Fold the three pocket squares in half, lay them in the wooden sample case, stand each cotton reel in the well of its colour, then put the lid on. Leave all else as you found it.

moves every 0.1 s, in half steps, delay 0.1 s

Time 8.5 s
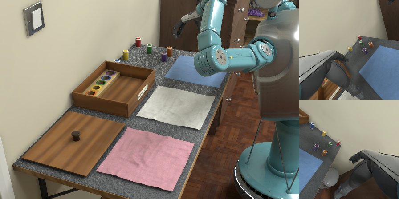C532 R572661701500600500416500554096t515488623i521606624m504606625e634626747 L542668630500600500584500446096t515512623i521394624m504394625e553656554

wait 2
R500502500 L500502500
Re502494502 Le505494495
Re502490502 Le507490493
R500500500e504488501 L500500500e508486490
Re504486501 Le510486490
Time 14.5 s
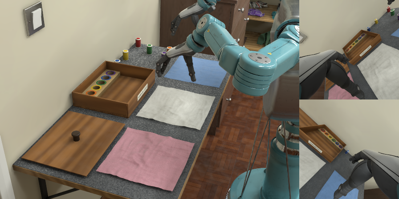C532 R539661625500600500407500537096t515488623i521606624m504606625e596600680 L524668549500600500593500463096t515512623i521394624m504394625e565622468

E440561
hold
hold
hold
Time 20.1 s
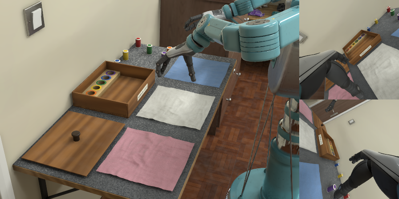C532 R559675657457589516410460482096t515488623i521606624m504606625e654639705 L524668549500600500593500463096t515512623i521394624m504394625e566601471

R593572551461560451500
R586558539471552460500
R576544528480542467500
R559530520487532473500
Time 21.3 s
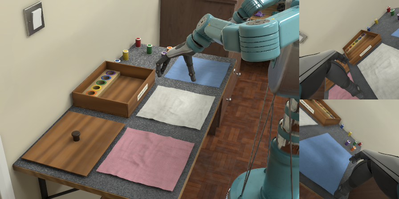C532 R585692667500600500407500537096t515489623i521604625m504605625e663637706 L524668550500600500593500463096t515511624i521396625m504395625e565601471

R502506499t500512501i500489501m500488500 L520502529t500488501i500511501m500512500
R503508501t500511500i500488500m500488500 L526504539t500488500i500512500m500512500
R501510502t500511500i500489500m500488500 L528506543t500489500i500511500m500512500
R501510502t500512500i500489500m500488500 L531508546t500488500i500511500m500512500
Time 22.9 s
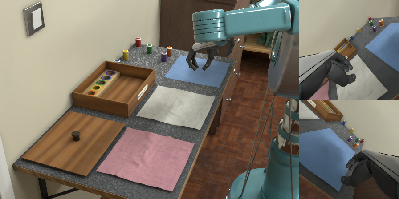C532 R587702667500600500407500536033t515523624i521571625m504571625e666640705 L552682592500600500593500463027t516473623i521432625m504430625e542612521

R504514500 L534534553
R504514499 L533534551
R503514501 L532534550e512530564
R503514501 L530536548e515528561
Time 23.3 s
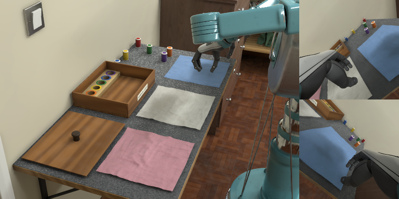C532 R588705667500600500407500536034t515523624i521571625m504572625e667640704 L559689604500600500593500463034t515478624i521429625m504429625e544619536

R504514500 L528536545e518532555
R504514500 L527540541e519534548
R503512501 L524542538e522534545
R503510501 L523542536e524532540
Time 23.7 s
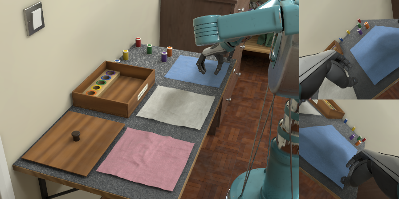C532 R588708668500600500407500536034t515523624i521571625m504572625e667641704 L566699614500600500593500463034t515478624i521429625m504429625e548626547

R502510499 L521544532e525532535
R502510499 L520542529e523530530
R502510499 L517540526e521528526
R503508501 L513534523e520524522
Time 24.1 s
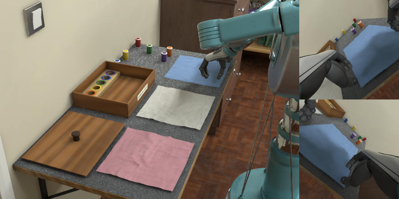C532 R589710668500600500407500536034t515523624i521571625m504572625e667642703 L569707619500600500593500463034t515478624i521429625m504429625e553633554

R501506502 L511528517e518518519
L506516510
hold
hold
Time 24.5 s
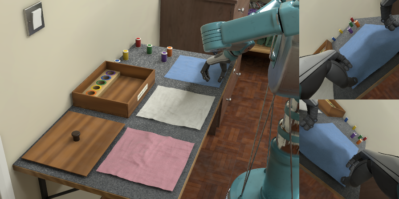C532 R589710668500600500407500536034t515523624i521571625m504572625e668642703 L571711622500600500593500463034t515478624i521429625m504429625e556635556

hold
R502504499 L500504500
R500510500 L500510500
R500514500 L500514500
R500514500 L500514500
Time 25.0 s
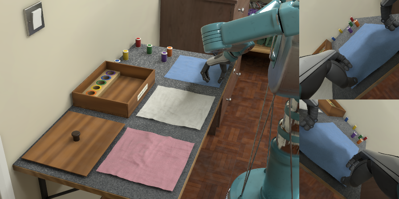C532 R589713668500600500407500536034t515523624i521571625m504572625e668643703 L571713622500600500593500463034t515478624i521429625m504429625e556636556

R500512500 L500512500
R500510500 L500508500
R500508500 L500506500
L500508500
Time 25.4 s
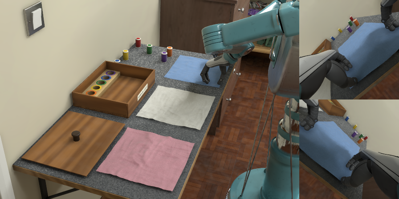C532 R589713668500600500407500536034t515522624i521571625m504571625e668643702 L571714622500600500593500463034t515478624i521429625m504429625e557637556

hold
R500506500
L501506497
Lt500499501
Rm500500501 Li501499501
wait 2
Rt501500500 Li500499500
Rm500500501 L500506500t500498500i500502500
Rt501505500i500496500m500495500 Lt500493499i500507499m500505500
hold
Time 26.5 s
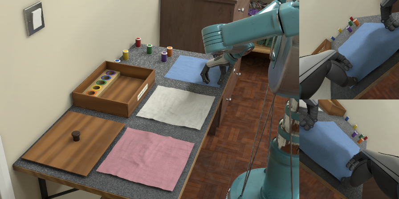C532 R589713668500600500407500536033t515522624i521571625m504570626e667643702 L571713622500600500593500463032t515476625i521430626m504430625e556637556

R502506499t500505500i500496500m500494500 Lm500505500
Rt500506500i500496500m500495500 Lt500494500i500505500m500505500
Ri500496500m500495500 Li500504500m500505500
Rt501506500i500496500m500495500 Li500504500m500505500
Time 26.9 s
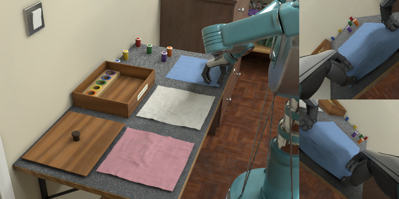C532 R589713667500600500407500536026t514525625i521566625m504565625e668643702 L571713622500600500593500463022t514473625i521437625m504435625e556637556

Rt501502499i500496500m500495500 Lt501493499i500505500m500505500
R499504503i500496500m500494500 Lt501492499i500504500m500505500
Ri500496500m500494500 Li500504500m500505500
Ri500495500m500494500 Lt501493499i500505500m500505500
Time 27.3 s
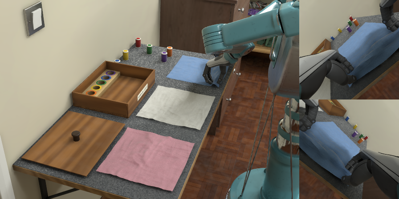C532 R589713668500600500407500536018t515526624i521561625m504558626e667643702 L571713622501600500593499463013t515470625i521442625m504441625e556637556

R502506499i500495500m500495500 Lt500493499i500505500m500505500
R502506499i500495500m500494500 Lt500494500i500505500m500505500
Ri500495500m500497500 Lt500495500i500505500m500505500
Ri500495500m500501500 Lt500494500i500506500m500501500
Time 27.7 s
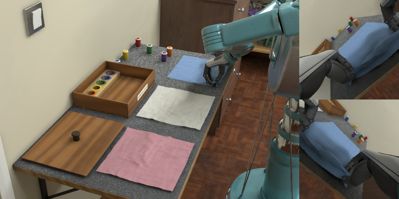C532 R589713668499600500407499536011t515527624i521555625m504552625e668644702 L571713622500600500593500463002t515465625i521447626m504447626e556637556

R502508499i500495500 Lt500493499i500506498
Ri500494499 Lt500493500
Rt500502500i500496499m500499500 Lt500494499m500502500
Rt501514497i499492496m500495498 Lt502482494i498511496m500507498
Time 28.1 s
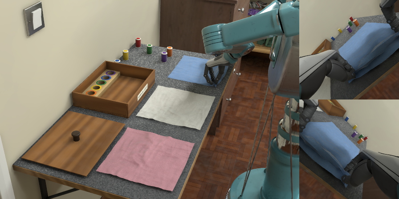C532 R589713668499600500407499536010t515527624i521550625m504553625e668644702 L571713622500600500593500463000t515463626i522450625m504447626e556637556

R503506501t502525492i498486493m501491496 Lt503471487i497518491m501511495
Rt504532488i498483491m501490495 Lt504464482i496523488m501511494
Rt503526489
Rt503525490i496486493m500494498 Lt504466483
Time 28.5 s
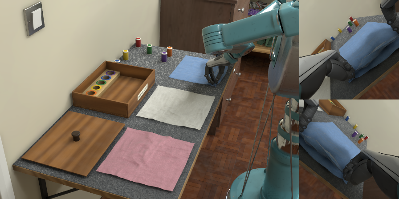C532 R589714667500600500407500536000t514536622i522545623m505547622e668644702 L571713622500600500593500463000t515461625i522450626m505451625e556637556

R501506502i497484492m500493498
Rt504525489m500493497
R501508504t505526489i497483490m500492496
Rt505527488m500491496
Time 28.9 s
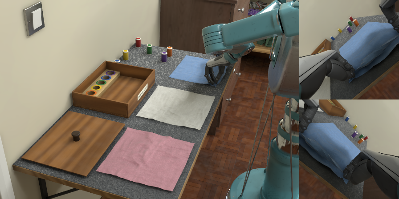C532 R589713667500600500407500536000t514537623i521544623m505546623e668644702 L571713622500600500593500463000t515461625i522450626m505451625e556637556

L497508499
hold
R499506503i497485492
L497506497
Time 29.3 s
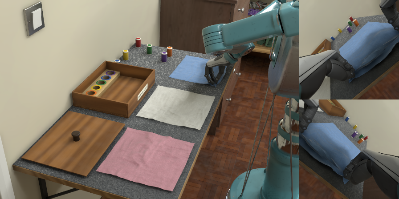C532 R589713667500600500407500536000t513537623i521542623m504545624e668644702 L571713622500600500593500463000t515461625i522450626m505451625e557637556

Rt505528488
R501504502
R501504502
L497506499
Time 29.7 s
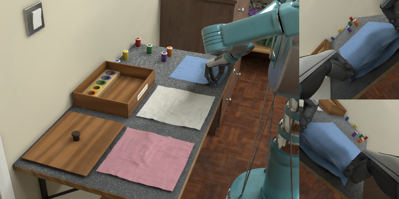C532 R589714667500600500407500536000t513541622i521543623m504543623e668644702 L571713622500600500593500463000t515461625i522450626m505451624e556637556

R499506503
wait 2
R499500503 L497502499
R499496503 L497498499
R499490503 L496492500
R498484501 L498486501
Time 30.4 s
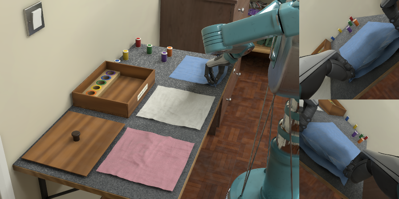C532 R589713668500600500407500536000t513542622i521543623m504544624e668643702 L571713622500600500593500463000t515460625i522450626m505451624e556637556

R498482501 L498482501
R498482501 L500484500
R500484500 L498484501501498502500
R500490500
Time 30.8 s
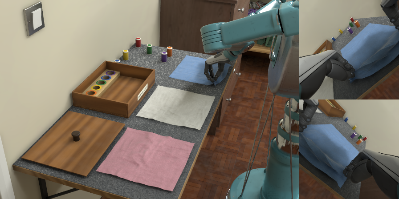C532 R589709668500600500407500536000t513542622i521544623m504545624e668642703 L570709622500600500593500464000t514459625i522449626m505451624e555635556

hold
Ri498487492m501496495 L500500500
R500500500
Rt504517492i499491494m500498497
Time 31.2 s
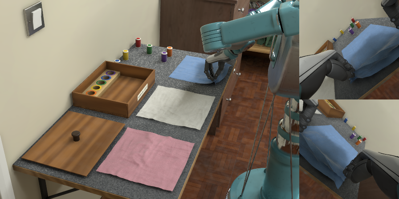C532 R589709668500600500407500536000t512543621i521546624m504547624e668641703 L570709622500600500593500464000t514459624i523449626m505451624e555635556

Rt503508496i500495497m500499499
Rt502500500i502499500m500502501
Rt502494501i505502501m500503502
Rt501494501
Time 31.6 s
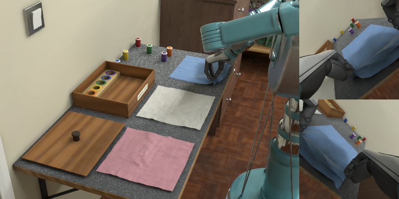C532 R589709668500600500407500536000t513542621i522548625m503549624e668641703 L570709622499600500593501464000t514459624i523449626m505451625e555635556

hold
Rt502505499i499496499m500498499
Rt503518493i498488495m501494496
Rt501493502i499502501m501501500
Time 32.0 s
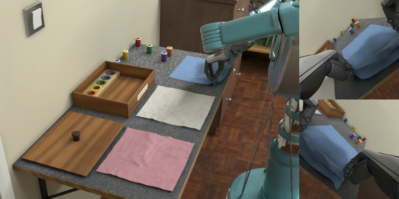C532 R589709668500600500407500536000t514540622i523548625m503550625e668641703 L570709622499600500593501464000t514458624i523449626m505451625e555635556

Rt500495502
Ri498506502m500505502
Rt500494502i499512501m500512501
R499500498t500490501i500515501m500512500
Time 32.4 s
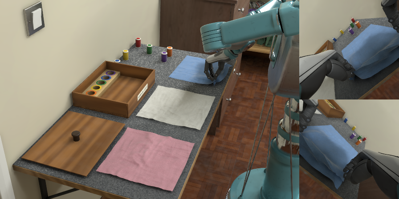C532 R589709668500600500407500536003t514536623i522553626m504554626e668641703 L570709622500600500593501464000t514458624i523449626m505451625e555635556

R499500496t501485501i500518501m500515500
R500500496501500502500t501483500i499516499m500515499
R500502496t501487500i499515499m500514500
R500502496m500511500
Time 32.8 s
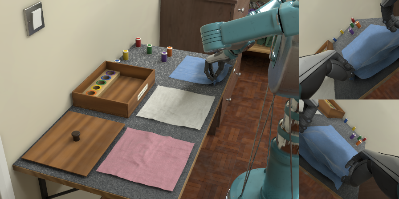C532 R588709667499600500407499536036t515520624i522571626m504571625e668642703 L570709622500600500593501464000t514458624i523449626m505451625e555635556

R499500496t500496500
R500500496501500502500
R500500494
R500500494
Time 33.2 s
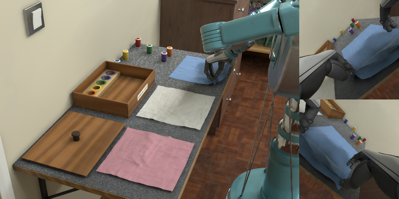C532 R588709666498600501407498536050t515514624i521579626m504579625e668643702 L570709622500600500593501464000t514458624i523449626m505451625e555635556

R498500494501500502500
R498500494
R500502494
R500502494501500502500
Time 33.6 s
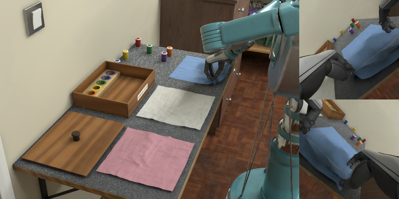C532 R588709665497600501407497536050t515514624i521579626m504579625e667644702 L570709622500600500593501464000t514458624i523449626m505451625e555635556

R500500496
R500500496
hold
R500502496
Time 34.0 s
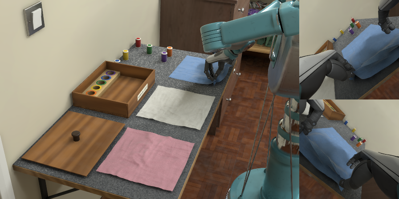C532 R588709664497600501407496536050t515514624i521579626m504579625e667645701 L570709622500600500593501464000t514458624i523449626m505451625e555635556

hold
hold
hold
R500506500
R498514501
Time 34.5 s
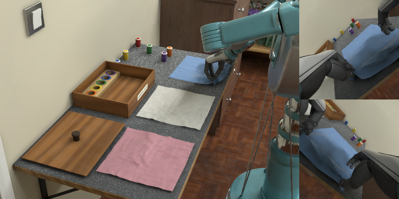C532 R588709664497600501407496536050t515514624i521579626m504579625e667645701 L570709622500600500593501464000t514458624i523449626m505451625e555635556

R498520501
R498520501501502502500
R500516500
R500514500500500500500
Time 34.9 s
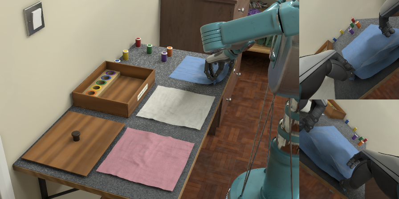C532 R588713664496600502407496537050t515514624i521579626m504579625e667647700 L570709622500600500593501464000t514458624i523449626m505451625e555635556

R501512502
R501510502
R503508501
R503506501t501501501
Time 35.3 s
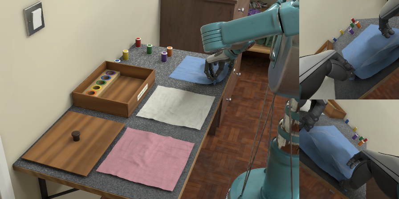C532 R587713663497600501407497536050t514514624i521579626m504579625e667647700 L570709622499600500593501464000t514458624i523449626m505451625e555635556

R503504501
hold
R501506502t501500500
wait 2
Rt501504500i500496500m501496500
R501506502499500498500t500505500i500495500m501495500
R501506502499500496500i500494500m500495500
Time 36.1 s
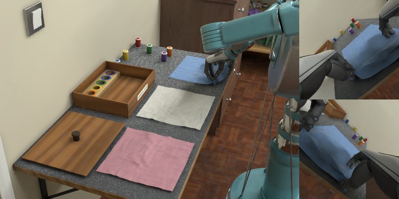C532 R588713663498600501407497536046t515515625i521576626m504576625e667647700 L570709622499600500593501464000t514458624i523449626m505451625e555635556

R499504503498500494500t500505500i500494500m500495500
Rt500505500i500493500m500495500
R500504500501502497500t500505500i500493500m500495500
Rt500505500i500493500m500495500
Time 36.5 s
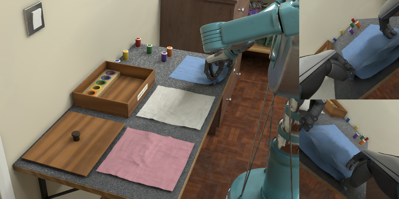C532 R587713664500600500407500537035t515520625i521571626m504570625e666647700 L570709622500600500593501464000t514458624i523449626m505451625e555635556

R504506499499500498500t500505500i500492499m500495500
Rt500505500i500491499m500495500
R504508500t500505500i500492499m500495500
Rt500505500i500493500m500495500
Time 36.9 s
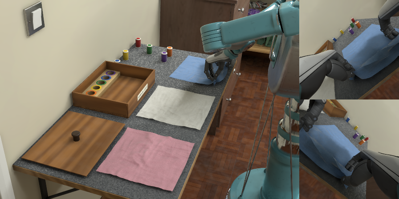C532 R587713664500600500407500537024t515525625i521563626m504564625e666647700 L570709622499600500593501464000t514458624i523449626m505451625e555635556

Rt500506500i500494500m500495500
R503506501t500507500i500494500m500495500
Rt500506500m500494500
Rt500506500i500498499m500494500
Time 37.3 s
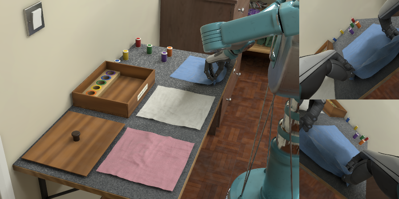C532 R587713664500600500407500537011t515532625i521559626m504557626e666647700 L570709622500600500593501464000t514458624i523449626m505451625e555635556

Rt500506500m500494500
Rt500506499m500494499
Rt500507500m500494500
Rt500507500m500494500
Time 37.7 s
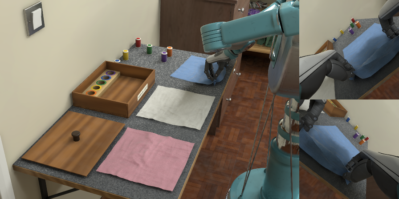C532 R588713663500600499407501537002t515537625i521558625m504550626e666647700 L570709622499600500593501464000t514458624i523449626m505451625e555635556

hold
Rt500507499i500499500m500499499
R501506502t501512496i499494499m500496498
Rt502518493i499491497m500494496
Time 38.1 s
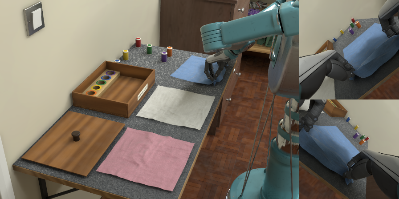C532 R588713663501600499407501537000t515538626i521557625m504550626e666647700 L570709622499600500593501464000t514458624i523449626m505451625e555635556

Rt502521492i499490496m501492496
hold
hold
hold
R502498499 L498494501
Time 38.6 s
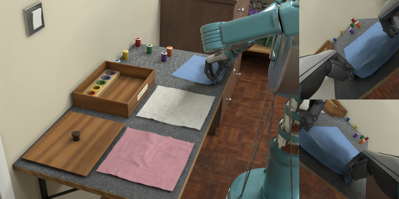C532 R588713664501600500407501537000t516540625i521554624m505549626e666647700 L570709622499600500593501464000t514458624i523449626m505451625e555635556

R500492500 L496488501
R498484501 L496484501
R498480501t501518493 L496482501
R498478501 L494480502
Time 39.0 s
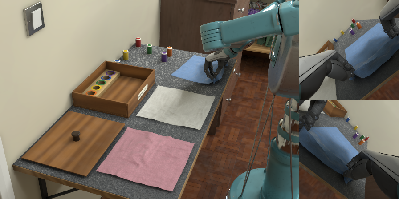C532 R587711664501600500407501537000t516541625i521554624m505549626e666646701 L570706622499600500593501464000t514458624i523449626m505451625e554633556

R496476501 L491480506499502498500
R493476503 L490480506
R493476503 L489480504
R491478506 L487480505
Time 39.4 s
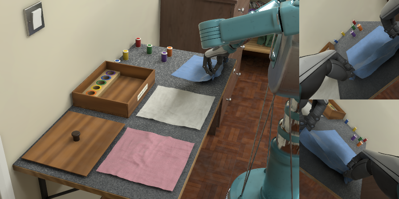C532 R586705664501600500407501537000t516541625i521554624m505549626e665644702 L568701623500600500593500463000t514458624i523449626m505451625e553631555

R491478506 L485482506
R490480506 L483484507
R490482506 L484488504
R490484506 L486490503e496486501
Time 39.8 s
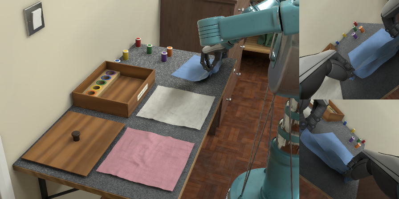C532 R584701666501600500407501537000t516541625i521554624m505549626e664643703 L564698624500600500593500463000t514458624i523449626m505451625e552629554

R491488504 L489492504
L493494505
hold
R500500500
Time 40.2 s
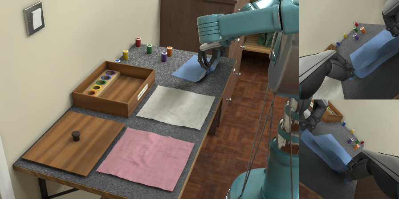C532 R583700666501600500407501537000t516541625i521554624m505549626e663642703 L563696625500600500593500463000t514458624i523449626m505451625e551627555

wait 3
L498500501
R495500504 L493500503
R488500509499500498500 L484500508499500498500
R485500510499502498500 L477502511499502496500
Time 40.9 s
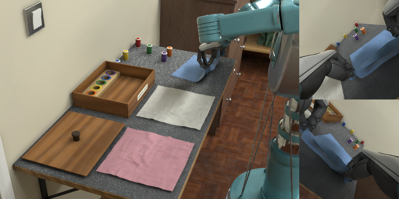C532 R582700667501600499407501537000t516541625i521554624m505549626e662642703 L561697626501600500593499463000t514458624i523449626m505451625e551627555

R483500511499502498500 L475502514
R481502512499502496500 L474504515499502496500
R479504513499502496500 L472504515499502496500
R479504513499504496500 L470506516499504496500
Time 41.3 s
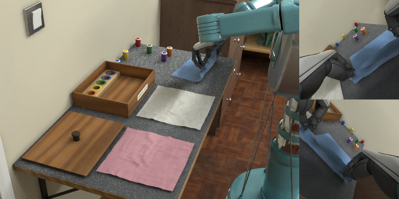C532 R578700670504600498408504539000t516541625i521554624m505549626e659643703 L555697629504600498592496462000t514458624i523449626m505451625e551626555

R480504514499504496500 L471506518499504496500
R480506514499502496500 L471506518500502496500e501494508
R480508514499502496500 L471508518500502496500
R479508513498504494500 L470512516499504496500
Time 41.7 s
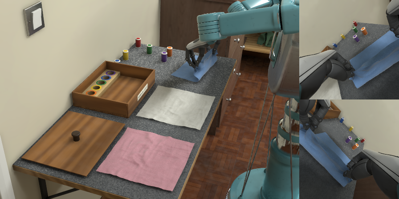C532 R573702673507600497409508541000t516541625i521554624m505549626e656644702 L549699633507600497591492459000t514458624i523449626m505451625e551625556

R481510512 L472514515498504494500t505469485
R482512514500504496500 L472516517499504496500
R484516513500504496500 L474520517499504496500
R485518510499502496500 L477524513500502496500
